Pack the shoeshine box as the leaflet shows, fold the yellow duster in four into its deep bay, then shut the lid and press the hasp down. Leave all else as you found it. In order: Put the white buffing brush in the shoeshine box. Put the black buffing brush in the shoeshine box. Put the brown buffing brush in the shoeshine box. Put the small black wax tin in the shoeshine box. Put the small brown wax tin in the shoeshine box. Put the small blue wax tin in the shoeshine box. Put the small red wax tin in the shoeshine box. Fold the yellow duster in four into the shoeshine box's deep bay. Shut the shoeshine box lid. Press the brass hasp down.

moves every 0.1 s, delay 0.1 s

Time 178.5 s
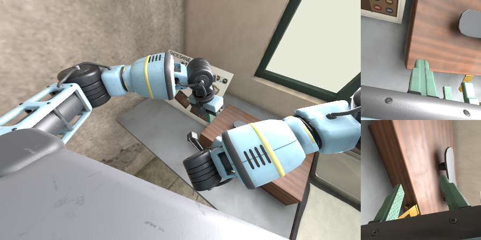C550 R542608310551563558541423548054e578534281 L532603334529596501571479433000e438553326 E520550

R502499474486500513460 L523514484
R506502473486500512468 L508517494
R510507471486500512500 L501512499
R513510470487500511500
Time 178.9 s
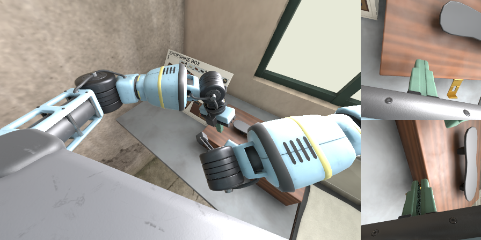C550 R543608298537582543554443562000e591532276 L541610328531595500571477433000e446558325 E520550

R513510475490500509500
R510508482493500506500 L500500500
R506504491
R502501498
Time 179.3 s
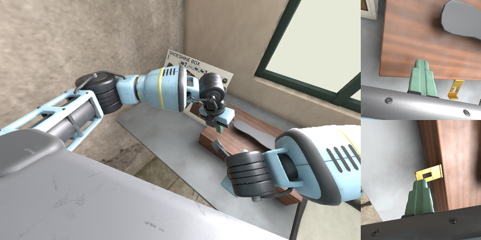C550 R548612288527591531560459569000e604535269 L541610328531595500571476433000e446558325 E520550

hold
hold
R500500500
hold
R500503500 L500504500
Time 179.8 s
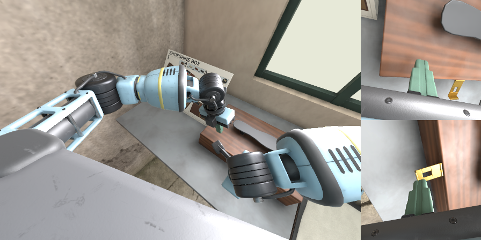C550 R548612288527591531560459569000e605535268 L541610328531595500571476433000e446558325 E520550

R501509500 L500510500
R501514500 L500515500
R501516501 L500517500e500505498
R501516501503500497500 L500516500
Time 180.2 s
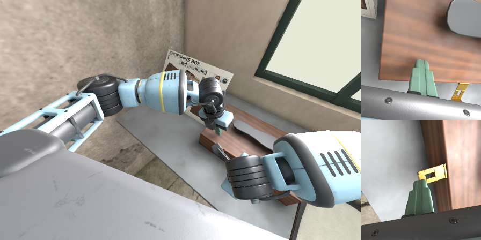C550 R548617288527591531560459569000e605537268 L541615328531595500571476433000e446560325 E520550

R501515501507500493500 L500512500
R501516501510500491500 L499508500
R503518503512500490500e475517514 L499506500
R505518505513500489500e473517514
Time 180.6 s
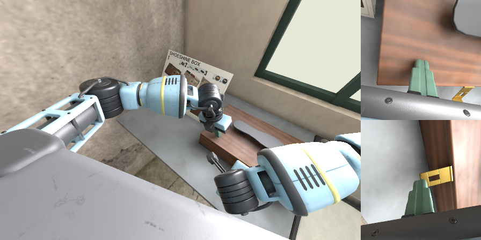C550 R549624290537583542555445563000e600543273 L541618328532595500570476433000e446562325 E520550

R507516507513500488500
R508514509512500490500
R510513511510500492500
R511510512507500494500
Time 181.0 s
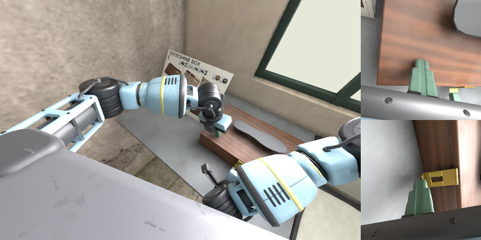C550 R552630292549567556544426550000e589551277 L541618328532595500570476433000e446562325 E520550

R510507511
R509505509501500499500
R508503508501500499500
R506502507
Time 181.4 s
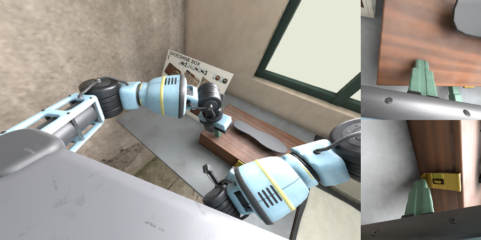C550 R555633296551562559541422547000e587553278 L541618328532595500570476433000e446562325 E520550

R506501507
hold
R504500504
R502498502
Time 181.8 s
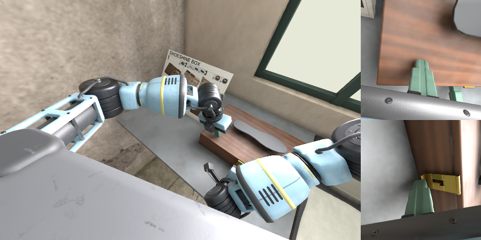C550 R556633297551562559541422547000e588553278 L541618328532595500570476433000e446562325 E520550

R498493498
R492488492 L499503500
R487484486e489495505 L499498500
R486484485e482488508 L500489500
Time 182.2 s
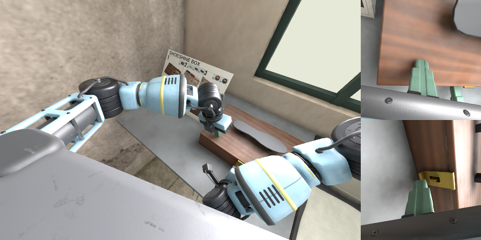C550 R554629294551562559541421547000e587552278 L541618328532595500570476433000e446562324 E520550

R488486487e479485508 L500480500
R493490491e484487505 L500477500
R497497496e492495502 L499483500
L501488500
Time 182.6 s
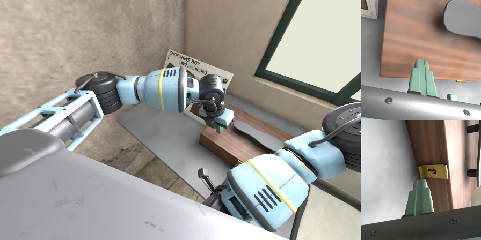C550 R550624289552561560540421546000e580547281 L541610328531595500571476433000e446558325 E520550

hold
L500499500
hold
hold
R500492500500500500540 L499492500500500500540
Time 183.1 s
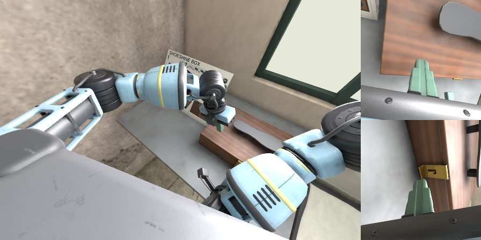C550 R549624290552562559540421547000e579546281 L541608328531595500571476433000e446557325 E520550

R500483499498501502540 L496483500500500501540
R499472499494501505540 L484476500500500503540
R499465499490500509540 L471473500500500505540
R498462498488500511540 L463472501500500507540
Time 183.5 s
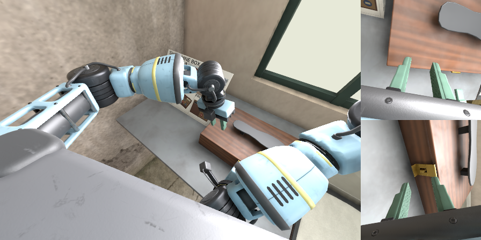C550 R549615289549568555545426551044e583540280 L535600328528596500571479433040e444553326 E520550

R498463498488500511529 L462474500500500507532
R498470498491500508500 L471479500499500505500
R499477499494500505500e514481488 L481485500499500503500
R500488500497500502500e506488493 L491493500e495492500
